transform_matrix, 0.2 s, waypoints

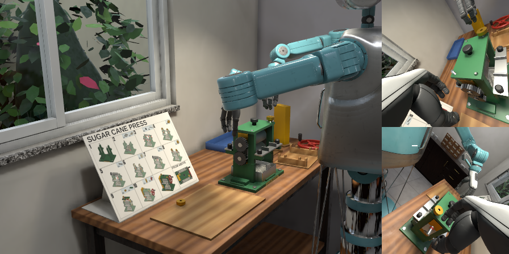R 422 -135 272, 0 -1 -100, -6 100 -1, 42, tips 15 18 125, 21 75 125, 4 75 125. L 438 157 231, 0 -1 -100, -80 60 0, 44, tips 15 -17 124, 21 -76 125, 4 -76 125. Base. Camera -343 1433 647, 58 -77 -26, -80 -60 -2
right matrix: -0.998 -0.059 0.004 0.422 -0.059 0.998 -0.006 -0.135 -0.003 -0.006 -1.000 0.272; gripper: 0.042; thumb: 0.015 0.018 0.125; index: 0.021 0.075 0.125; middle: 0.004 0.075 0.125
left matrix: -0.602 -0.798 -0.001 0.438 -0.798 0.602 -0.006 0.157 0.005 -0.003 -1.000 0.231; gripper: 0.044; thumb: 0.015 -0.017 0.124; index: 0.021 -0.076 0.125; middle: 0.004 -0.076 0.125
base: 0.000 0.000 0.000

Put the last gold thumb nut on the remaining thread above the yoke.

right matrix: -0.975 -0.223 0.004 0.415 -0.223 0.975 -0.005 -0.117 -0.003 -0.006 -1.000 0.272; middle: 0.004 0.076 0.126
left matrix: -0.545 -0.838 -0.001 0.450 -0.838 0.545 -0.006 0.203 0.005 -0.003 -1.000 0.198; gripper: 0.043; thumb: 0.016 -0.017 0.124
